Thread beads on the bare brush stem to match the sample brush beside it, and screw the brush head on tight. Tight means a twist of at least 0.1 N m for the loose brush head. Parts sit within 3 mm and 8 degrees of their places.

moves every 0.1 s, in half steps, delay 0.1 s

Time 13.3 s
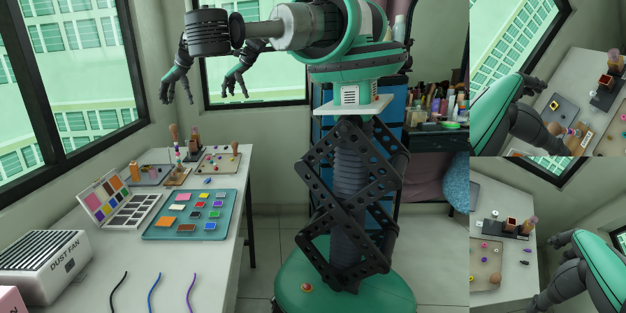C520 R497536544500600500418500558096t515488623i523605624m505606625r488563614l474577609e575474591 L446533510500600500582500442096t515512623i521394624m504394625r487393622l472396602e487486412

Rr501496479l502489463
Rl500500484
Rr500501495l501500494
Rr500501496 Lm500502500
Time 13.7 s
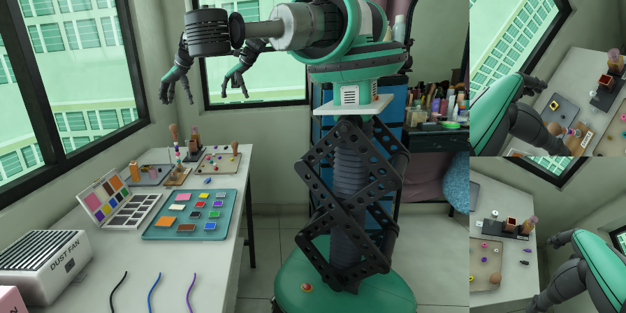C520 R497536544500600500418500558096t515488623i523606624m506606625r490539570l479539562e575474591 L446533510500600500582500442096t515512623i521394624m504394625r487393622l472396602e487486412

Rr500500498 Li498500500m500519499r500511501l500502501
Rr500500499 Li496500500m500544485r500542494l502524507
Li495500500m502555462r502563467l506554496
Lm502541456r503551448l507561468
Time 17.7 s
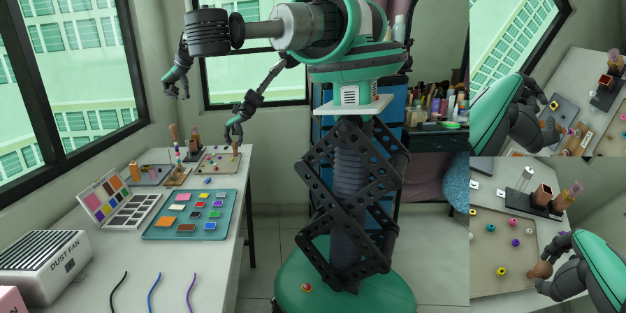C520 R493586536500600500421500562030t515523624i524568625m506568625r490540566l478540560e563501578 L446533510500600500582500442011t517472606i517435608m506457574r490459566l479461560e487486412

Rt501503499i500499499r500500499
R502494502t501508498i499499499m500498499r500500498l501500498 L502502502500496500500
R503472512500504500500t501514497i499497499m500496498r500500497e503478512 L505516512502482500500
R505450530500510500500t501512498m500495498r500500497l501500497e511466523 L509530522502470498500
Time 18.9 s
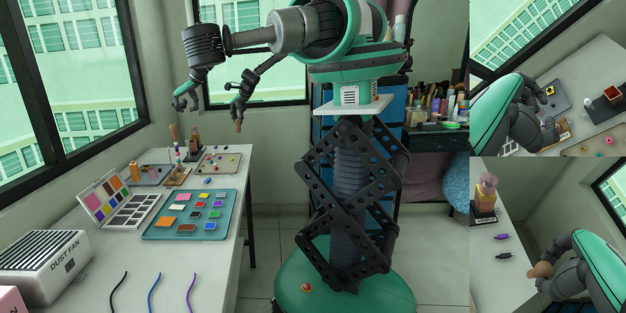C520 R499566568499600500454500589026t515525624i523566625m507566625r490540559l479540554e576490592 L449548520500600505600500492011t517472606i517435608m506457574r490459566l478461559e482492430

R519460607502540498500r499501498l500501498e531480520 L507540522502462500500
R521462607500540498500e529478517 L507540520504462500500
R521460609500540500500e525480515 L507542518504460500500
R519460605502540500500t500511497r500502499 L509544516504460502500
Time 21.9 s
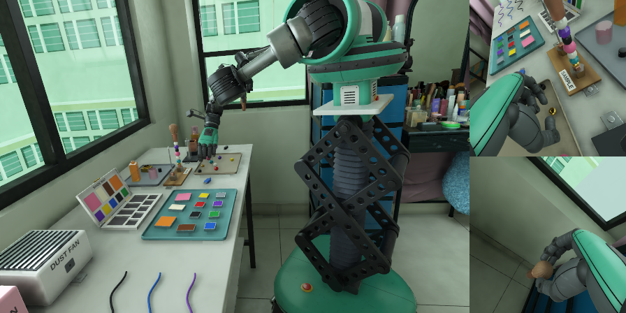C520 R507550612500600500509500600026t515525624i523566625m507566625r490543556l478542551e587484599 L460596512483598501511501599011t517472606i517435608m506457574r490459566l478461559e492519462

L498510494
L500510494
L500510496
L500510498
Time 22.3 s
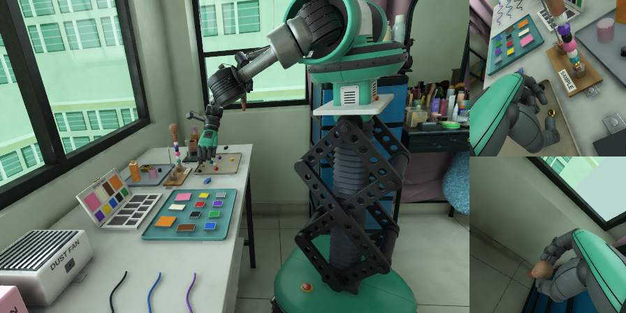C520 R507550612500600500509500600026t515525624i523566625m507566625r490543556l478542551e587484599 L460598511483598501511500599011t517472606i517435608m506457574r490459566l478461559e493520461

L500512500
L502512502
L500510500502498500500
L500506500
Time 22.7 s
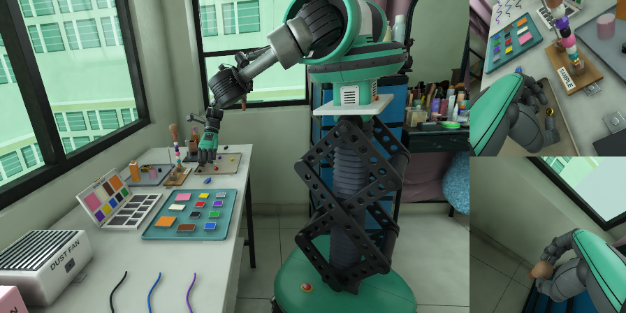C520 R507550612500600500509500600026t515525624i523566625m507566625r490543556l478542551e587484599 L460600510483598501511501599011t517472606i517435608m506457574r490459566l478461559e493520462

L500504498500500500500
L500504500
L500504500
L500504500
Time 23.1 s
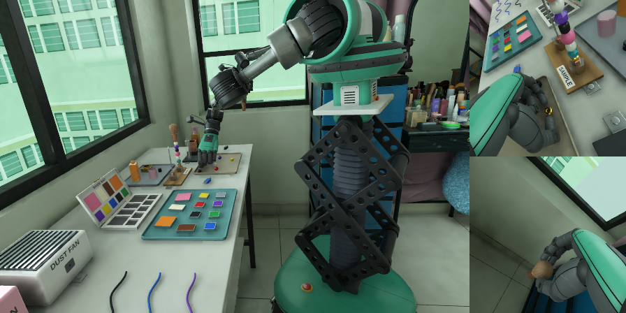C520 R507550612500600500509500600026t515525624i523566625m507566625r490543556l478542551e587484599 L460602510483599502511500599011t517472606i517435608m506457574r490459566l478461559e494521462

L500504500
L500504500
L500504500
L500504500
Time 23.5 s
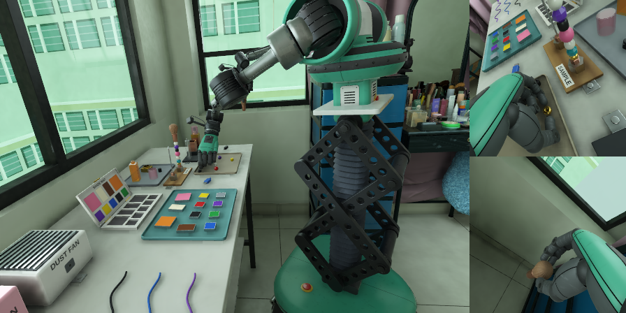C520 R507550612500600500509500600026t515525624i523566625m507566625r490543556l478542551e587484599 L460603510483598502511500599011t517472606i517435608m506457574r490459566l478461559e494521463

L500500500
hold
Lt500500501
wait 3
L502500498
L504500496t500497500i500503500
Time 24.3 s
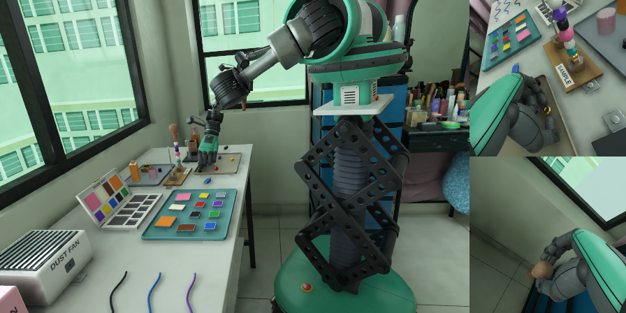C520 R507550612500600500509500600026t515525624i523566625m507566625r490543556l478542551e587484599 L460603510483598502511500599011t517472606i517434608m506457574r490459566l478461559e494521463

Lt500495500i501505500
Li501505500
L500500498i501505500
Lt500498500i501505500
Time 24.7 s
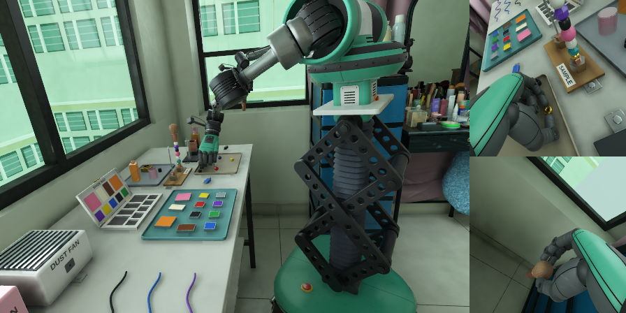C520 R507550612500600500509500600026t515525624i523566625m507566625r490543556l478542551e587484599 L460603510483598502511500599006t518468607i518438608m506457574r490459566l478461559e494521462

Lt500498500i500505500
Lt500502499i500501499
Lt500499498i500502498m500500499r500500498
Lt500498498i500503498m500500497r500500497l501500497
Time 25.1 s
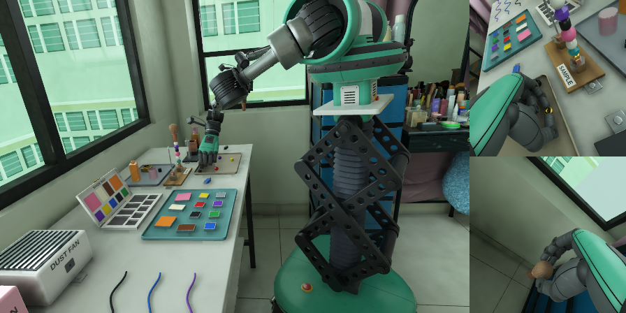C520 R507550612500600500509500600026t515525624i523566625m507566625r490543556l478542551e587484599 L460603510483598502511500599003t518467607i518442609m506457574r490459566l478461559e494521462

Lt500496499
Li500503499m500500497r500500497
Li501504498m500500497r500500497l500500498
Lt501497499m500500497l500500498
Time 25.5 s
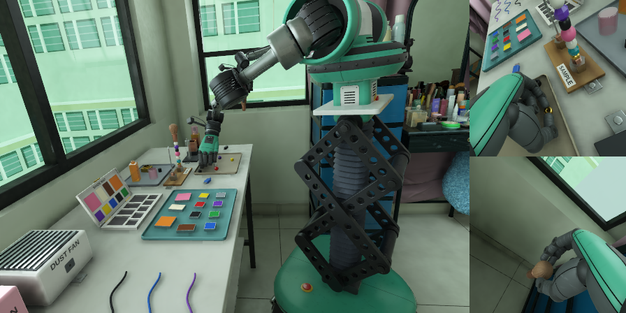C520 R507550612500600500509500600026t515525624i523566625m507566625r490543556l478542551e587484599 L460603510483598502511500599002t517466606i518443608m506457571r490460563l479461557e494521462

L500496498m500500497r500500497l500500498
L500476496500506500500
Rt501510498i500495498m499494498 L498452490500514500500t500497499m500500497r499499497l500499498
L499438476500524500500
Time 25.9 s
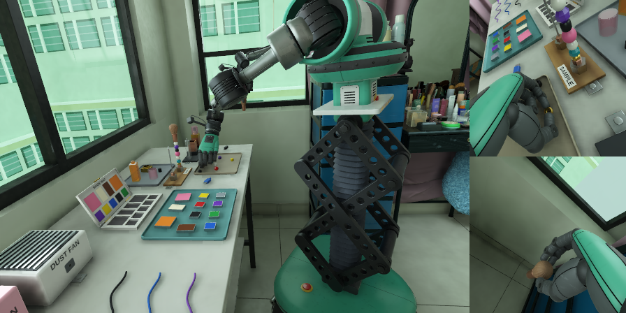C520 R507550612500600500509500600026t515525624i523566625m507566625r490543556l478542551e587484599 L460601510483598502512500599001t518466606i519443608m506457568r491460560l479461554e493521461

L500436460500532500500
L497442446500536500500m500499499r500499499l500499499
L495450438500536498500
L491452437500536498500
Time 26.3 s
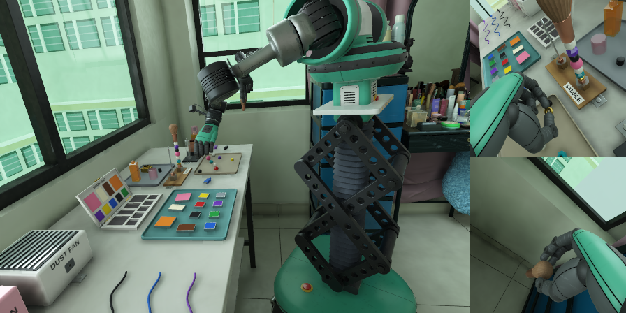C520 R507550612500600500509500600026t515525624i524566625m506566625r490543556l478542551e587484599 L460588503483598506532500595001t518466606i519443608m506456565r490459558l478460553e487514446

L485450439498536500500
L477446443498536500500
L471446447500536500500
L464446452500536500500
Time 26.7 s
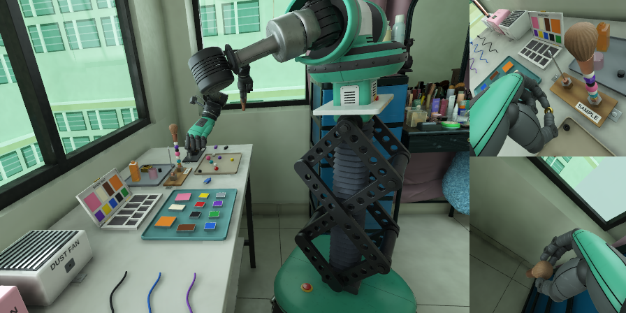C520 R507550612500600500509500600026t515525624i524566625m506566625r490543556l478542551e587484599 L457578490485598510555500583002t518466606i519443608m506456565r490458557l478459552e485505427

L458448460500536500500
L450450468500536500500
L447456473500534500500
L455474482500524500500
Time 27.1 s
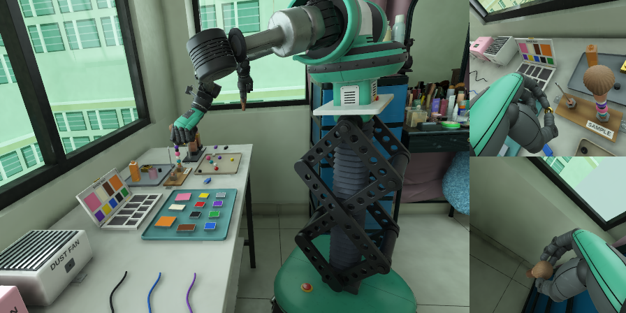C520 R507550612500600500509500600026t515525624i524566625m506566625r490543556l478542551e587484599 L448568482489598513575500566002t518466606i519443608m506456565r490458557l478459552e488497412

L467494486500514500500
L482504493500506500500
L494502498
hold
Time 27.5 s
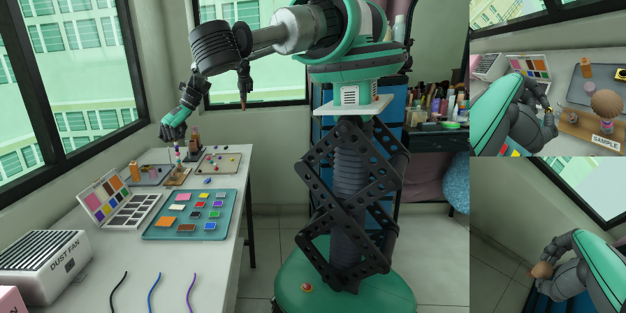C520 R507550612500600500509500600026t515525624i524566625m506566625r490543556l478542551e587484599 L441565479491598515583500556002t518466606i519443608m506456565r490458557l478459552e490494407

hold
L488502501
L478506503
L474510503
L478512503
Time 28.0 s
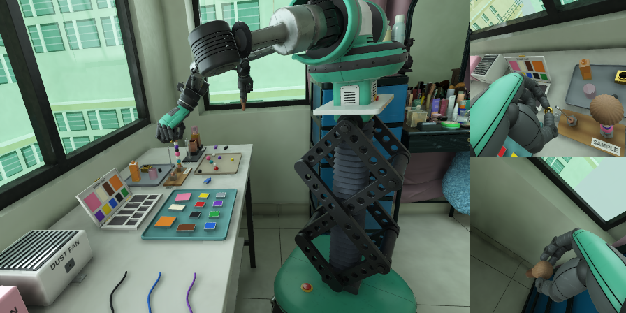C520 R507550612500600500509500600026t515525624i524566625m506566625r490543556l478542551e587484599 L439565479490598515583500556002t518466606i519443608m506456565r490458557l478459552e490494408

hold
L496502500
hold
hold
hold
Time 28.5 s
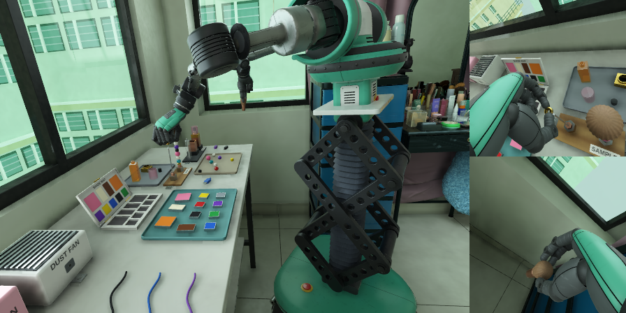C520 R507550612500600500509500600026t515525624i524566625m506566625r490543556l478542551e587484599 L436567480490598515583500556002t518466606i519443608m506456565r490458557l478459552e489495409

L500502500
L500504500
L500506500
L500506500
L500508500
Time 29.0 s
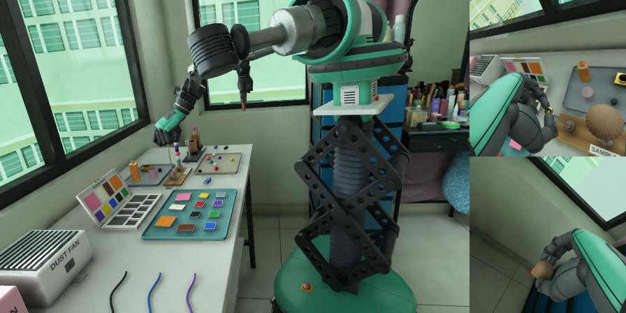C520 R507550612500600500509500600026t515525624i524566625m506566625r490543556l478542551e587484599 L436568480490598515583500556002t518466606i519443608m506456565r490458557l478459552e489495410

Rt500511498i499496499m500495498 L500508500
L500510500
L502510500
L502510498
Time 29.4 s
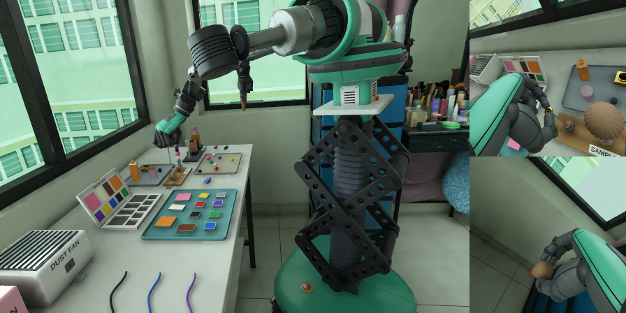C520 R507550612500600500509500600026t514525624i524566625m506566625r490543556l478542551e587484599 L436570480490598515583500556002t518466606i519443608m506456565r490458557l478459552e489496410

L500510498
hold
hold
hold
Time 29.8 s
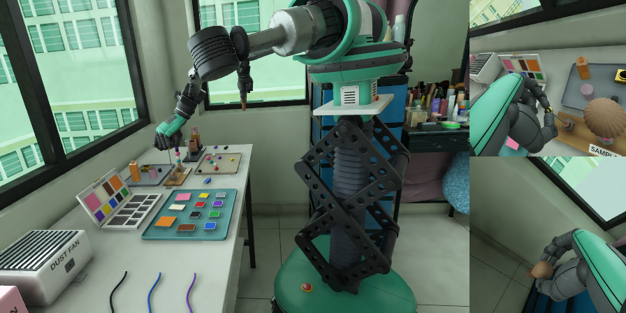C520 R507550612500600500509500600026t514525624i524566625m506566625r490543556l478542551e587484599 L436572479490598515583500556002t518466606i519443608m506456565r490458557l478459552e489497410

hold
hold
hold
hold
hold
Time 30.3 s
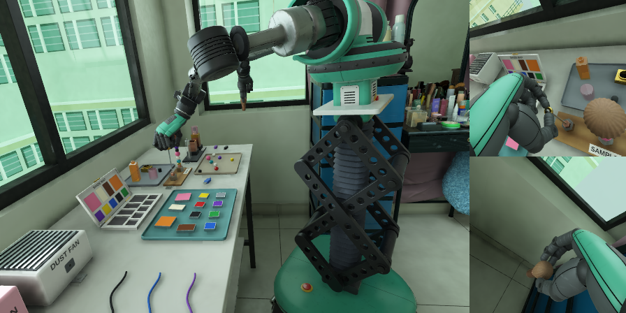C520 R507550612500600500509500600026t514525624i524566625m506566625r490543556l478542551e587484599 L436572479490598515583500556002t518466606i519443608m506456565r490458557l478459552e489497410

L500512500510502508500
L502526500519502515500
L504538496521500515500
L502542498517500511500
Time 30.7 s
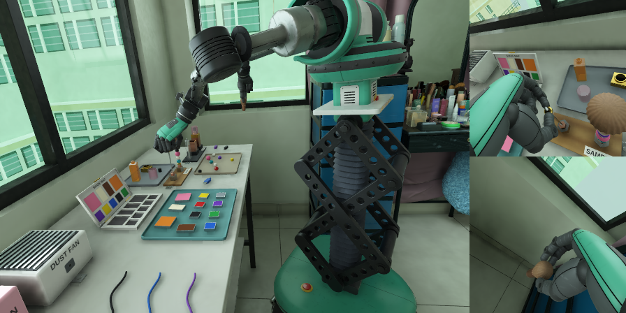C520 R507550612500600500509500600026t514525624i524566625m506566625r490543556l478542551e587484599 L436575480484596523583500556002t518466606i519443608m506456565r490458557l478459552e490497408

L500548498
L500554500
L500556500
L500554500t499498499i500503499
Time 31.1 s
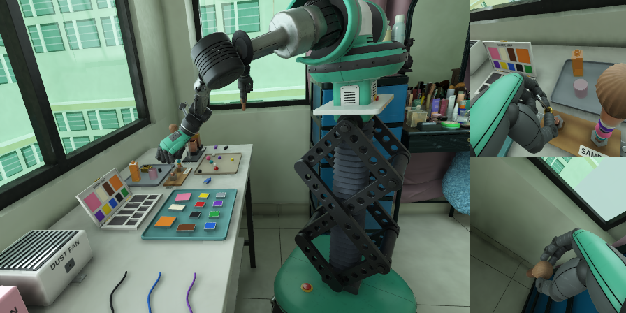C520 R507550612500600500509500600026t514525624i524566625m506566625r490543556l478542551e587484599 L436585480481594528583500556002t518466606i519443608m506456565r490458557l478459552e491501408

L500546498t500499500i500501500
L500536498t500501500i500499500
L500520498t500502500
Lt500503501i500498500
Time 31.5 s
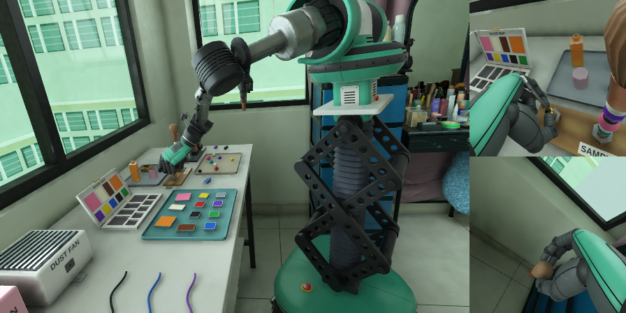C520 R507550612500600500509500600026t514525624i524566625m506566625r490543556l478542551e587484599 L436594480481594528583500556003t518467606i519442608m506456565r490458557l478459552e491505412

Lt500504502i500496500
Lt500506501i499493500m500500502r500500502l500500502
Lt500503500m500501505
Lt500501499i499496500m500501507r500501506l501502505
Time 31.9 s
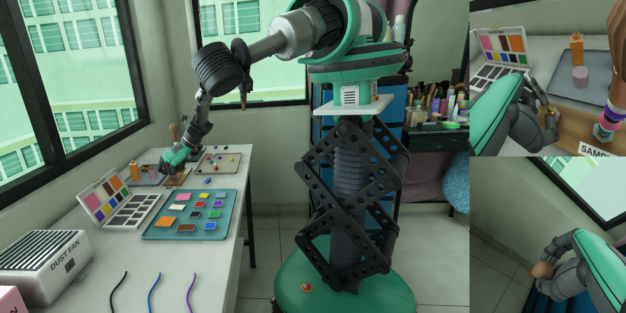C520 R507550612500600500509500600026t514525624i524566625m506566625r490543556l478542551e587484599 L436594480481594528583500556011t518472607i518437608m506456566r490458558l478459553e491505412

L500498502m500500506
Lm500500504r500501505l500501504
Lr500501503l500500502
Lr500500502l500500502
Lm500500501r500500501
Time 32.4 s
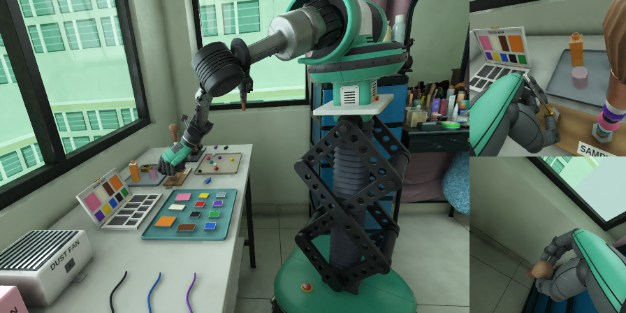C520 R507550612500600500509500600026t514525624i524566625m506566625r490543556l478542551e587484599 L436594480481594528583500556012t518472606i517434608m506457573r490460565l478461558e490505412

hold
L508490492
L523474479498500500500
L537462476496500498500
L551458484492500496500
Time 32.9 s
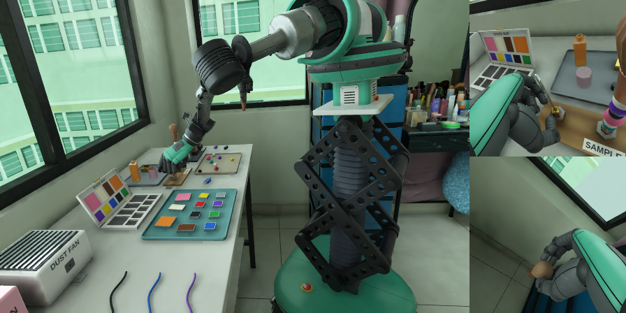C520 R507550612500600500509500600026t514525624i524566625m506566625r490543556l478542551e587484599 L438591477481594527583500556012t518472606i517434608m506457574r490460566l478461559e491504409

L546466496
L526482501496500498500
hold
hold
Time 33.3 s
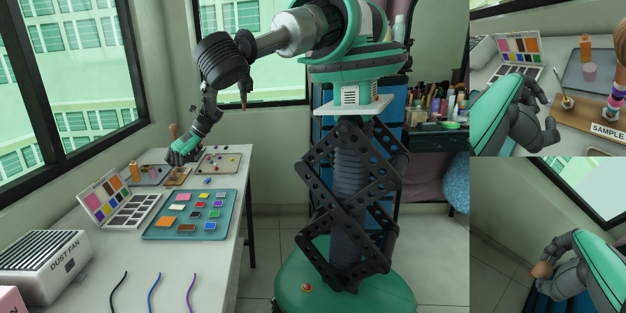C520 R507550612500600500509500600026t514525624i524566625m506566625r490543556l478542551e587484599 L446585476483596524583501556012t518472606i517434608m506457574r490460566l478461559e493501405

hold
hold
hold
Lt500503504i499496505m500500504
Lt500513513i498484514m499495522
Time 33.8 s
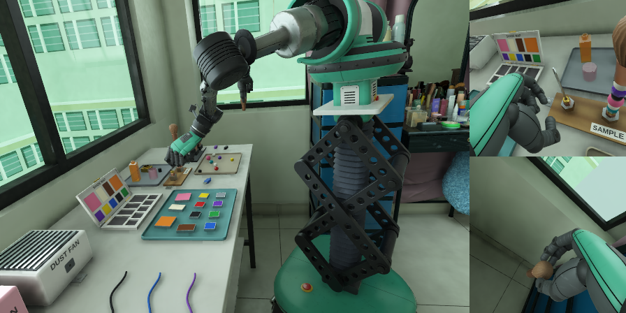C520 R507550612500600500509500600026t514525624i524566625m506566625r490543556l478542551e587484599 L446585476483596524583501556012t518472607i517434608m506457574r490460566l478461559e493501405

Lt500525517i502471516m498473543
Lt499533512i505470510m500448545
Lt500526505i505480503m501448528
Lt498515500i505492500m502463508
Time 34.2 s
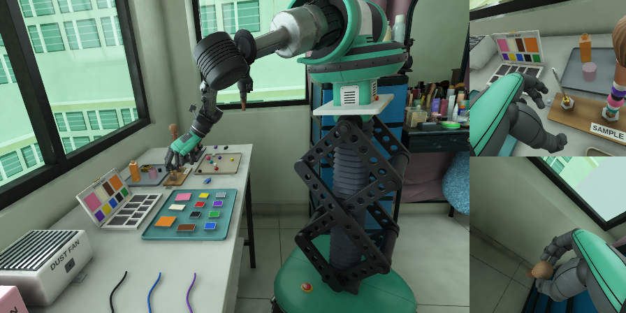C520 R507550612500600500509500600026t514525624i524566625m506566625r490543556l478542551e587484599 L446585476483596524583501556076t517502624i520401625m505421623r490460566l478461559e493501405

Lt498506499i503496499m501482500
hold
Li501498499
L506500500t499497501i501501500m500502500
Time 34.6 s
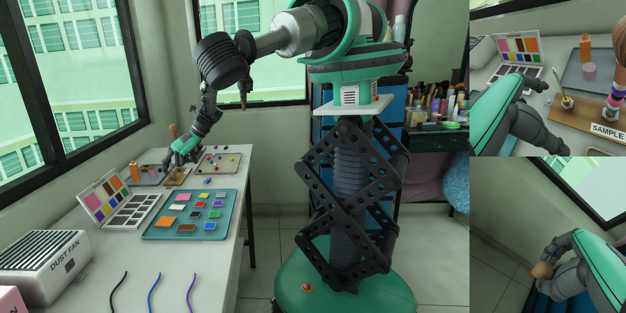C520 R507550612500600500509500600026t514525624i524566625m506566625r490543556l478542551e587484599 L446585476483596524583501556096t516512623i523398625m506394626r490460566l478461559e493501405

L525496511496500498500t499492501i501506500m500509500
L551492526494500496500t500489501i500509500m500511500
L570490545490500496500t500488500i500507499m500511500e482510539
L579492560488498495500t500489500i500508499m500511500
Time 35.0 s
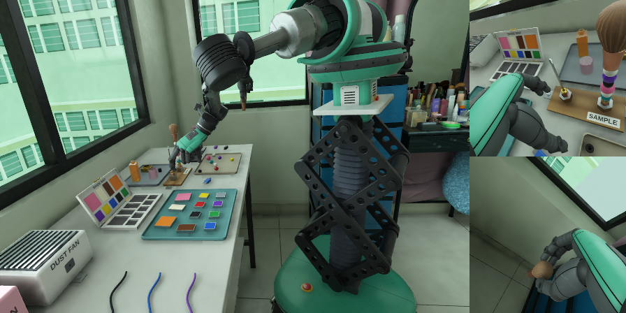C520 R507550612500600500509500600026t514525624i524566625m506566625r490543556l478542551e587484599 L452584480485596522583501556082t515502625i523407626m506404626r490460566l478461559e492501407

L568496579488498493500t500489500i500510500m500512500
L552506593488500493500t500487500i500511500m500512500
L535510602488500493500t500488500i500511500m500512500
L525512605486500493500t500490500i500511500m500512500
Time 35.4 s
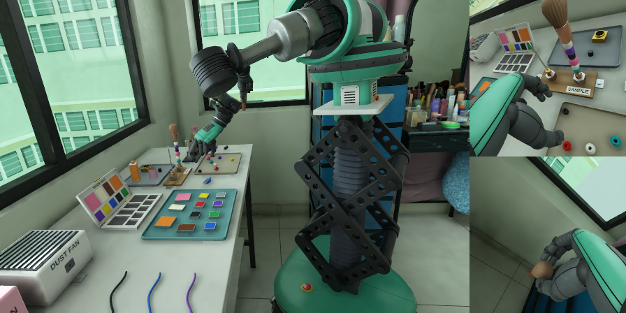C520 R507550612500600500509500600026t514525624i524566625m506566625r490543556l478542551e587484599 L465584496488598513583502556055t515488625i523418626m506418626r490460566l478461559e487507422

L519514603488500493500t500491500i500512500m500513500
L517518595492500496500t500491500i500511500m500511500e501508612
L513528569496500498500t500491500i500506500m500506500e504502586
L508534540t500497500i500504500m500503500
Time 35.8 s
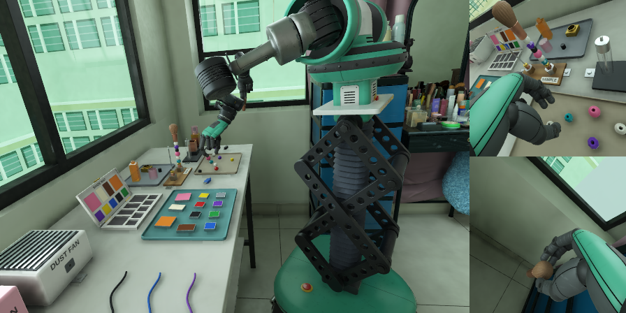C520 R507550612500600500509500600026t514525624i524566625m506566625r490543556l478542551e587484599 L469588515492600506583503556029t515476625i524432626m506433626r490460566l478461559e486512445

L503528514
Lt500496499i500504499m500503499r500500499l501500499
Lt500498500i500500499m500500499r500500501l501500500
Li500499500r500500501
